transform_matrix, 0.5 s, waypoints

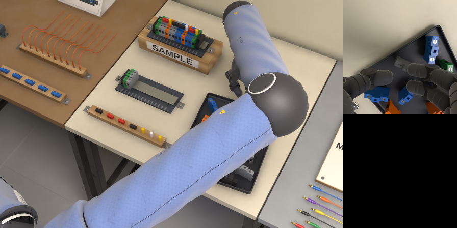R 867 -107 889, -1 0 -100, -22 -98 0, 21, tips 0 -23 159, 15 21 160, -15 22 160. Base. Camera 27 -706 2181, 40 44 -80, 72 -69 -2
matrix: 0.976 -0.219 -0.011 0.867 -0.219 -0.976 0.001 -0.107 -0.011 0.002 -1.000 0.889; gripper: 0.021; thumb: 0.000 -0.023 0.159; index: 0.015 0.021 0.160; middle: -0.015 0.022 0.160
base: 0.000 0.000 0.000

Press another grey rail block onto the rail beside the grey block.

matrix: 0.977 -0.211 -0.006 0.874 -0.211 -0.977 -0.006 -0.121 -0.005 0.008 -1.000 0.885; middle: -0.015 0.021 0.160
base: 0.000 0.000 -0.001
